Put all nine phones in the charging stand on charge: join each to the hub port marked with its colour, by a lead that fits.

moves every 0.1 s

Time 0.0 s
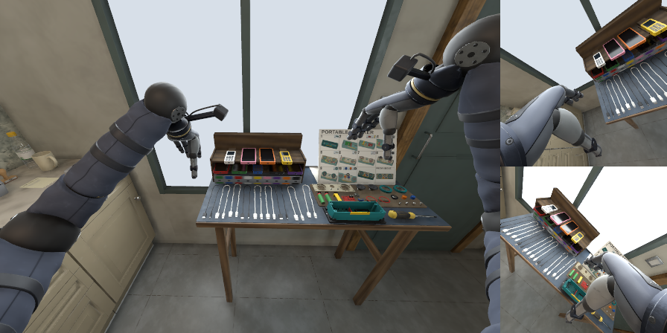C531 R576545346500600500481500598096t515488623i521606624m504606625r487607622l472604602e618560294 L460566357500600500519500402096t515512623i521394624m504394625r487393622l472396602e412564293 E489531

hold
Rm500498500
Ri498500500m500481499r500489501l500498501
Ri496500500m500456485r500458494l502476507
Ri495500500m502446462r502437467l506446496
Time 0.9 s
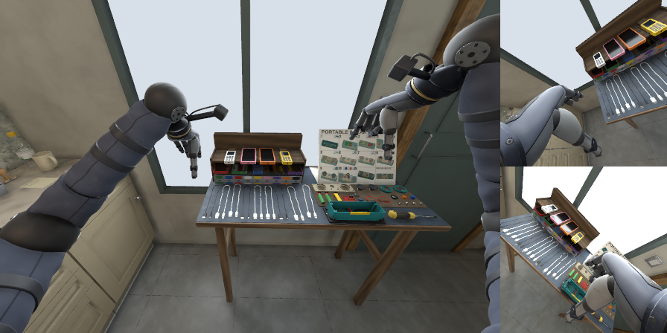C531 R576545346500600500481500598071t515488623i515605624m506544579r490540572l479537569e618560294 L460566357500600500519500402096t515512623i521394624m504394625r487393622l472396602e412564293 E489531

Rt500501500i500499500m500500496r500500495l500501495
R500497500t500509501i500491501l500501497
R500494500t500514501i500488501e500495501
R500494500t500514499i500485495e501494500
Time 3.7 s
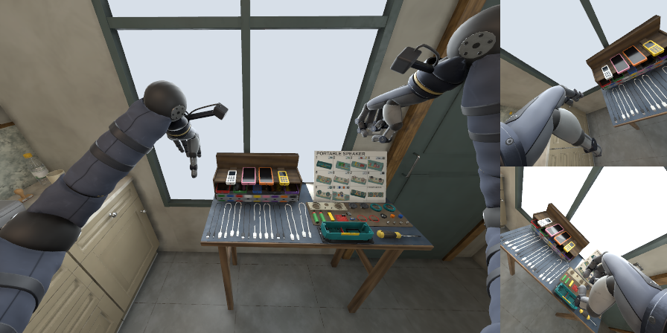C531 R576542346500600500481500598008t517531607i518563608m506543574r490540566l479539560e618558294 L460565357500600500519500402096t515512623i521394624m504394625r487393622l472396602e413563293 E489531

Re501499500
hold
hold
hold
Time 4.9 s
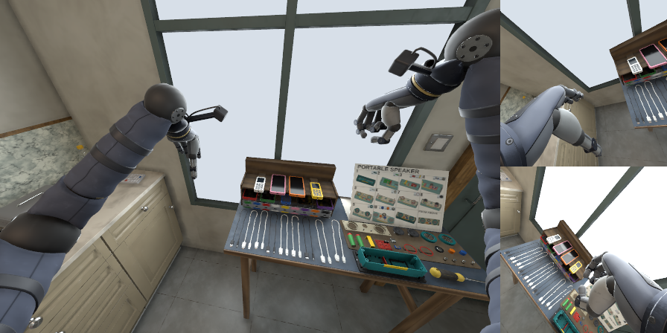C531 R575543346500600500481500598008t517531607i518563608m506543574r490540566l479539560e617559294 L460566357500600500519500402096t515512623i521394624m504394625r487393622l472396602e412564292 E489531

L498499498 B549503570
B549503570
B546503566
B541503559
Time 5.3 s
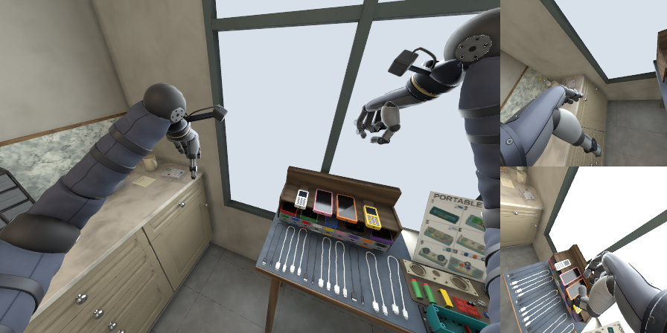C531 R575543346500600500481500598008t517531607i518563608m506543574r490540566l479539560e617559294 L460566357500600500519500402096t515512623i521394624m504394625r487393622l472396602e412564292 E489531

B535502549
B527501536
R503498495 L502497496 B518501524
L504497496 B508501511
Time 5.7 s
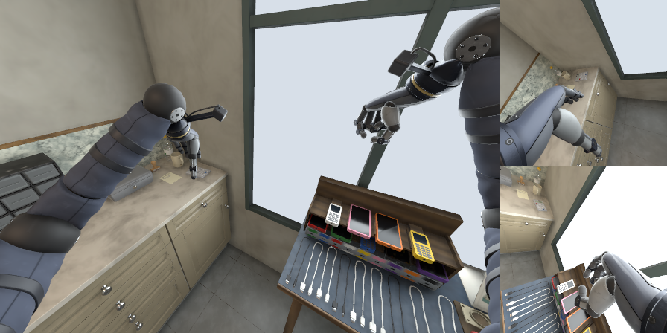C531 R575543346500600499481501598008t517531607i518563608m506543574r490540566l479539560e618559294 L460567357500600499519499402096t515512623i521394624m504394625r487393622l472396602e412564291 E489531

R504499494 L504497496
hold
hold
L499501501
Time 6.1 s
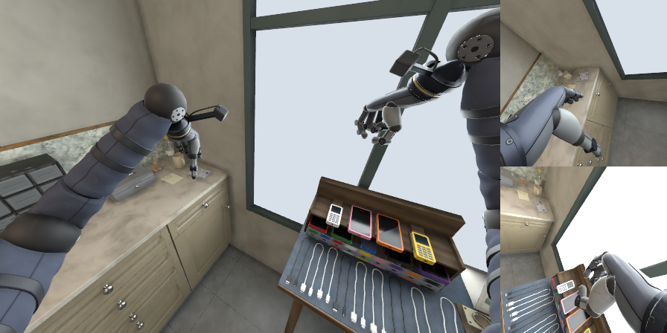C531 R575543346500600500481500598008t517531607i518563608m506543574r490540566l479539560e617559295 L460566357500600500519500402096t515512623i521394624m504394625r487393622l472396602e412564293 E489531

hold
hold
hold
hold
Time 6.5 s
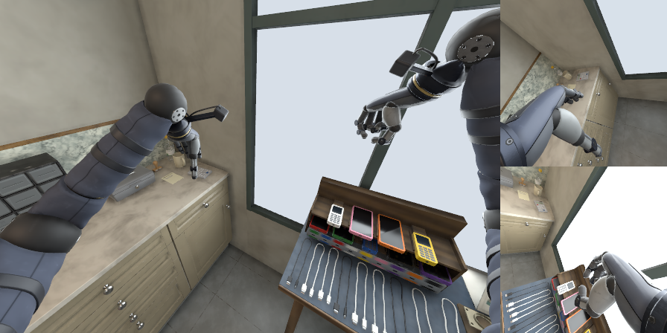C531 R576543346500600500481500598008t517531607i518563608m506543574r490540566l479539560e618559294 L460566357500600500519500402096t515512623i521394624m504394625r487393622l472396602e413564292 E489531

R501499499
R500500500 E499501
E484507
E455520
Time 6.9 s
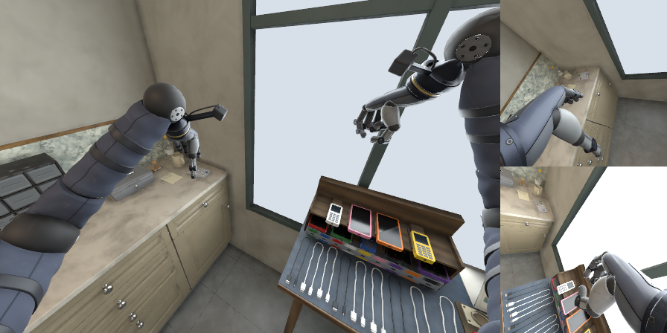C532 R574543347500600500479500598008t517531607i518563608m506543574r490540566l479539560e617559296 L458566356500600500521500402096t515512623i521394624m504394625r487393622l472396602e411564291 E488532

E421535
E394547
E382552
E388549
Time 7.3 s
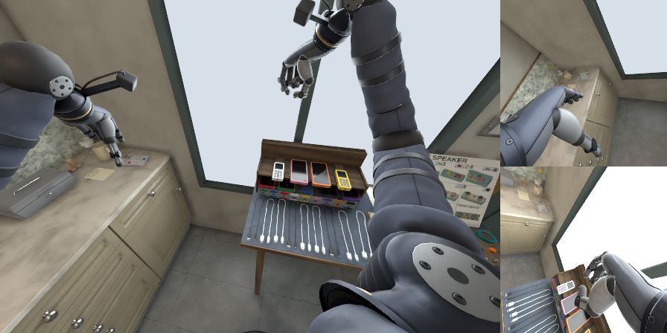C540 R529539365500600500448500586008t517531607i518563608m506543574r490540566l479539560e587555330 L417562336500600500552500414096t515512623i521394624m504394625r487393622l472396602e394560259 E469540

E412539
E447523
hold
hold
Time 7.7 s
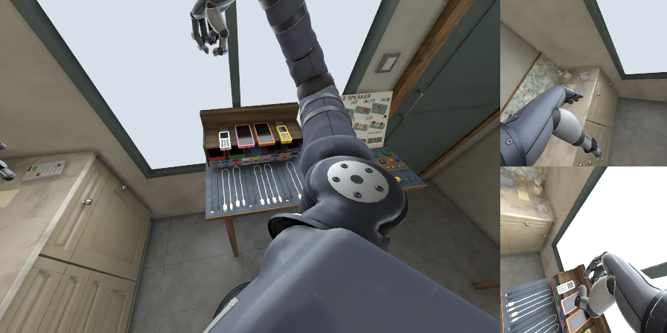C549 R477535367500600500421500561008t517531607i518563608m506543574r490540566l479539560e543551356 L383558300500600500579500439096t515512623i521394624m504394625r487393622l472396602e389556220 E448550

hold
hold
hold
hold
R510516498e530502495
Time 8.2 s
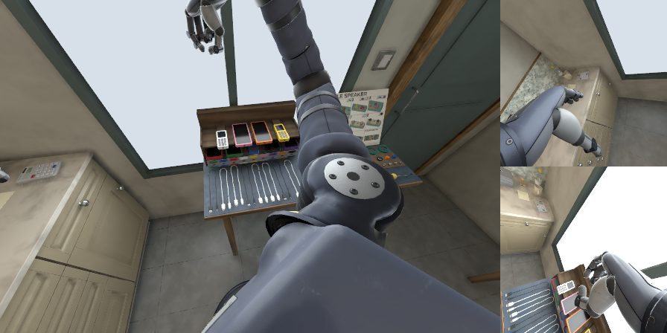C549 R476536367500600500420500560008t517531607i518563608m506543574r490540566l479539560e542551356 L382558299500600500580500439096t515512623i521394624m504394625r487393622l472396602e389556219 E447550

R522533498500499501500e562502486
R531544498498497501500e579500474
R535549497497496502500
R535551496498495502500
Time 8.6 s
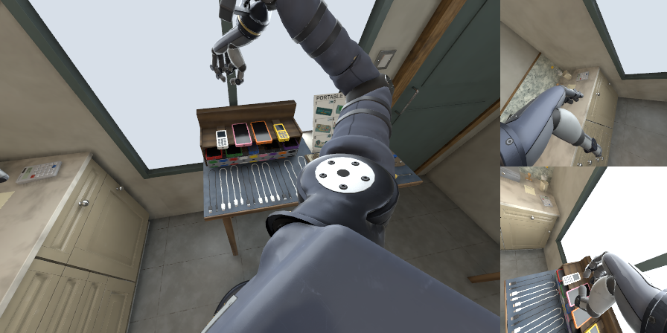C550 R489556366499600498418500557008t517531607i518563608m506543574r490540566l479539560e572550346 L382558299500600500580500439096t515512623i521394624m504394625r487393622l472396602e388556219 E447550

R535554495498495502500
R537557494497494503500e557468440
R540560495496493503500
R542563496496493503500
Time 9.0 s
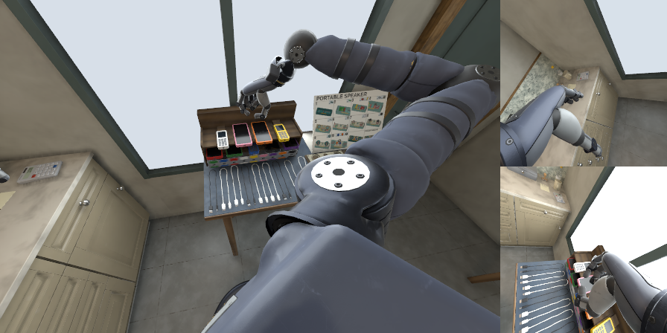C549 R503578364496600494413500549008t517531607i518563608m506543574r490540566l479539560e598538322 L382558299500600500580500439096t515512623i521394624m504394625r487393622l472396602e389556220 E447550

R543562498496493503500
R541559498496493503500
R539556497496493502500
R538554496496493501500
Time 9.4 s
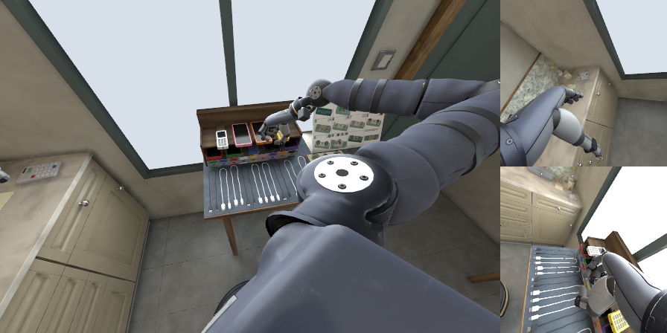C549 R521604362493599487408498540008t517531607i518563608m506543574r490540566l479539560e605538310 L382558299500600500580500439096t515512623i521394624m504394625r487393622l472396602e389556219 E447550

R536551496496492501500e507520492
R535549496497492502500
R534546497497492502500e504524496
R532543497496493501500e501523502
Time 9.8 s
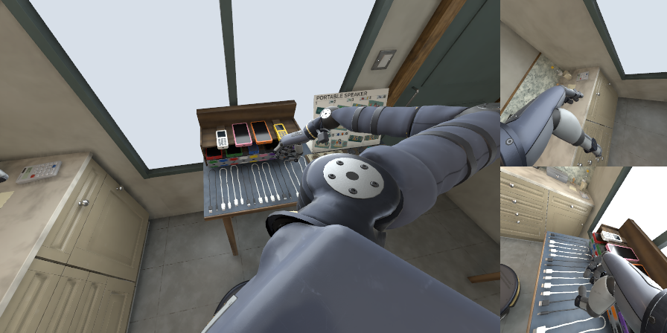C549 R538628361491598480404497528008t517531607i518563608m506543574r490540566l479539560e607547308 L382558299500600500580500439096t515512623i521394624m504394625r487393622l472396602e389556219 E447550

R530540497496493501500
R529537497496492501500
R527534497496492500500
R526531497496492500500
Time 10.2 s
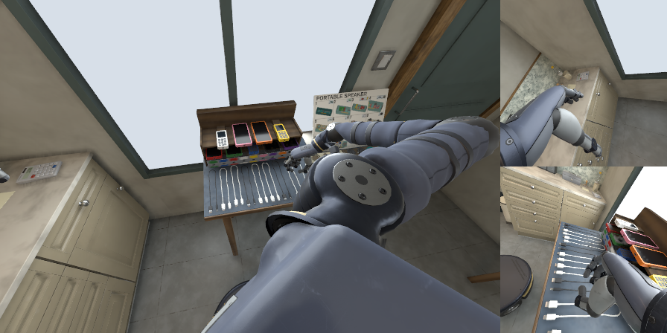C549 R550643359492596473402497518008t517531607i518563608m506543574r490540566l479539560e606556311 L382558299500600500580500439096t515512623i521394624m504394625r487393622l472396602e389556219 E447550

R525529498496493501500
R524526498496493501500
R518519498497494500500
R511511499498496500500
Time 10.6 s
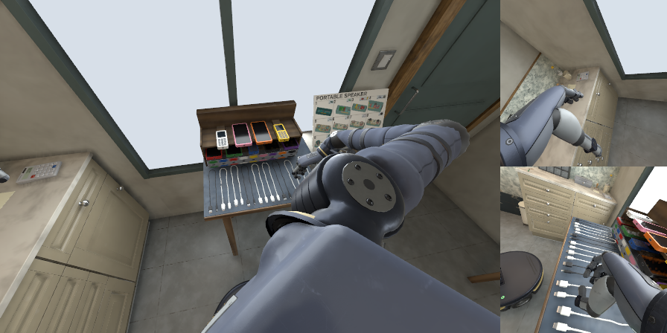C550 R560655358494594467400496508008t517531607i518563608m506543574r490540566l479539560e602562316 L382558299500600500580500439096t515512623i521394624m504394625r487393622l472396602e389556219 E447550

R508508499499497500500
R508506499499497500500e499513497
R508504500499497500500e502536483
R509509499498497500500e499551476
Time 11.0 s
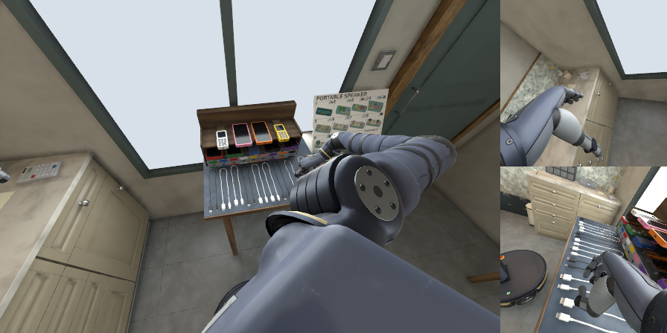C549 R564658358495593465400496503008t517531607i518563608m506543574r490540566l479539560e602570314 L382558299500600500580500439096t515512623i521394624m504394625r487393622l472396602e389556219 E447550

R512516498497496500500e491544488
R514516499496494500500e485536498
R513513499496494499500e484529501
R510510499497495499500e486522502
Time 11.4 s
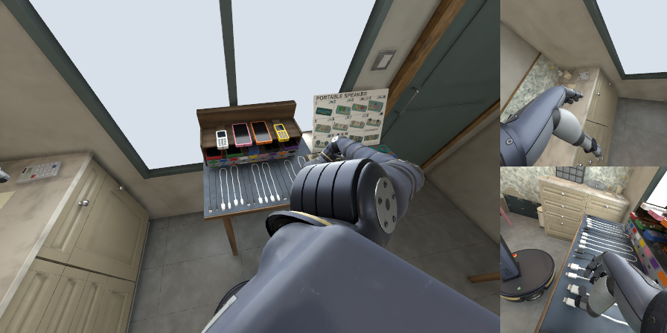C550 R570664357498591459400496496008t517531607i518563608m506543574r490540566l479539560e596587311 L382558299500600500580500439096t515512623i521394624m504394625r487393622l472396602e389556219 E447550

R508508499498496500500e489515503
R505506499499497500500e492511503
R503505499e494508502
R501505500e495506501
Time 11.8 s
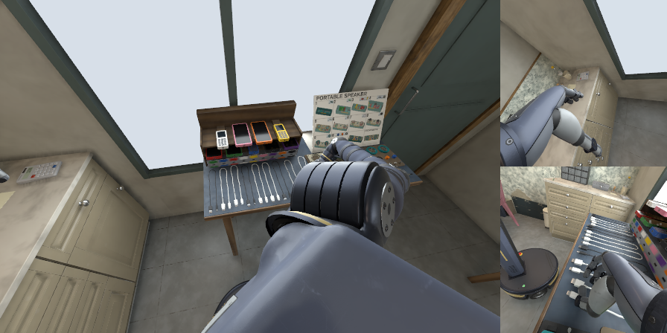C549 R572667357499591458400496492008t517531607i518563608m506543574r490540566l479539560e592593312 L382558299500600500580500439096t515512623i521394624m504394625r487393622l472396602e389556219 E447550

R500503500e497505500
R500501500e498505500
hold
hold
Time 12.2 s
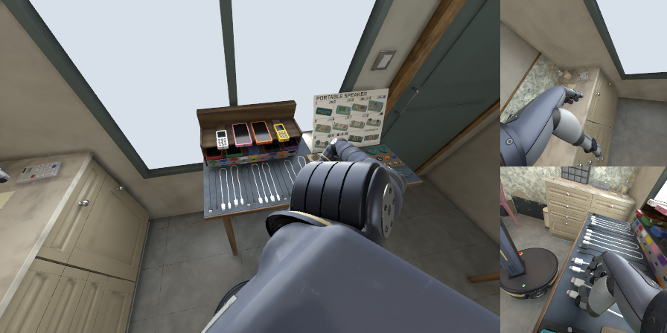C549 R572667357500591458400496492008t517531607i518563608m506543574r490540566l479539560e591594312 L382558299500600500580500439096t515512623i521394624m504394625r487393622l472396602e389556219 E447550

R497504496500502500500e499507494
R495509492500503500500e497513488
R496509494500502500500e496511492
R498507498
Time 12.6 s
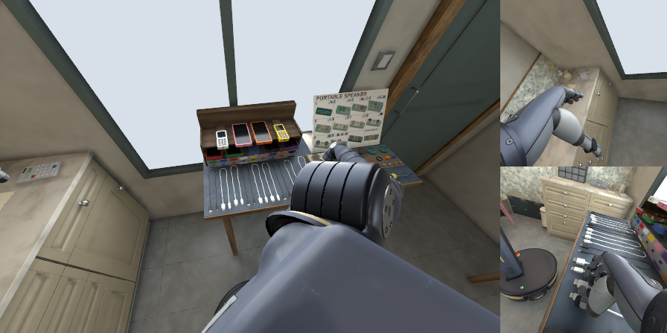C549 R570670355498591458400496495008t517531607i518563608m506543574r490540566l479539560e590598309 L382558299500600500580500439096t515512623i521394624m504394625r487393622l472396602e389556219 E447550

R500505499
R500504500
hold
hold
hold
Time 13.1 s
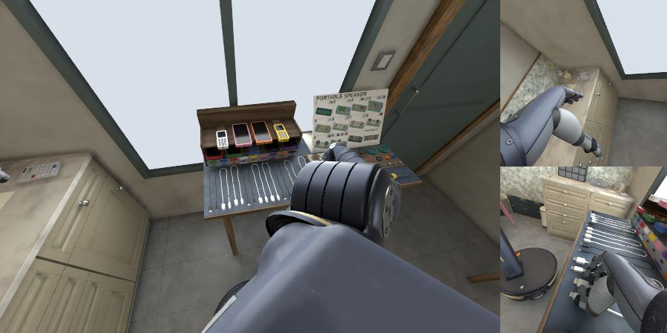C549 R570671355499591458400496495007t518531606i518563608m506543574r490540566l479539560e589599310 L382558299500600500580500439096t515512623i521394624m504394625r487393622l472396602e389556219 E447550

Rt499504501i500495500
R501504500
Rt499504501i501495500
Rt498498500i500499499
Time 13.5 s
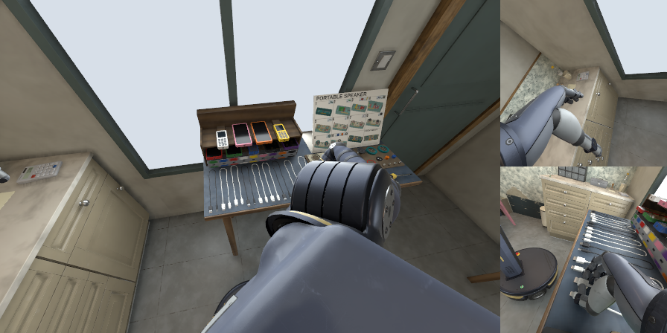C549 R571671355499591458400496495003t519533606i518560609m506543574r490540566l479539560e589599310 L382558299500600500580500439096t515512623i521394624m504394625r487393622l472396602e389556220 E447550

Rt499501499i501496498m500500498r500500498l500500498
Rm500500497r500500497
R500503501m500500497l500500497
R500503504m500500497r500500497
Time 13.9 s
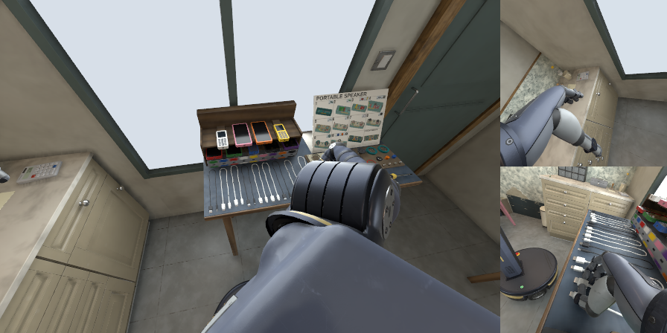C549 R570672356499591458400496495004t520533606i519560608m506543571r490540563l479539557e589599310 L382558299500600500580500439096t515512623i521394624m504394625r487393622l472396602e389556219 E447550

R500503509m500500497r500500497l501500498
R499503514m500500497l501501498
R499505516m500500497r500501498l500501498
R500508514
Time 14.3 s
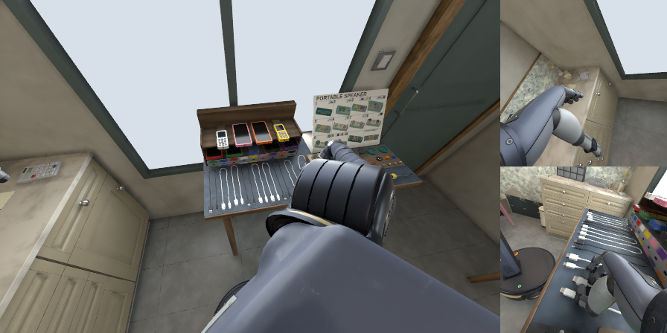C549 R570672360499591458400496495004t520533606i519560608m506543568r491541560l479540555e585599316 L382558299500600500580500439096t515512623i521394624m504394625r487393622l472396602e389556220 E447550

R500507509
R500505504
R500505502
hold
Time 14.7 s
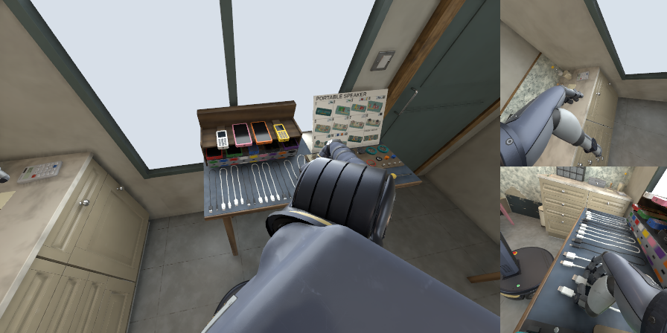C549 R570673363498591458400496495004t521533606i519560607m506543567r491541560l479540554e582600319 L382558299500600500580500439096t515512623i521394624m504394625r487393622l472396602e389556220 E447550

hold
R500504502t497506498i500493498m500501500r499501499l500500499
R500503502t497510496i501490495m500501499
Rt498512495i502488494m500501498r500501498l500501498
